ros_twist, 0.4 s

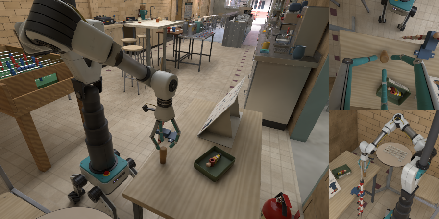R 522 -21 114, 0 0 -100, 19 98 0, 49, tips 0 -31 200, 26 15 200, -27 16 200. Base. Camera 871 -547 661, -48 72 -50, 83 56 2

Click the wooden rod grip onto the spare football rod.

twist: {linear: {x: -0.005, y: 0.000, z: -0.071}, angular: {x: 0.00, y: 0.00, z: 0.00}}
gripper: {position: 0.049}
thumb: {thumb_x: 0.000, thumb_y: 0.000, thumb_z: 0.000}
index: {index_x: 0.000, index_y: 0.000, index_z: 0.000}
middle: {middle_x: 0.000, middle_y: 0.000, middle_z: 0.000}
cmd_vel: {linear: {x: 0.000, y: 0.000}, angular: {z: 0.000}}
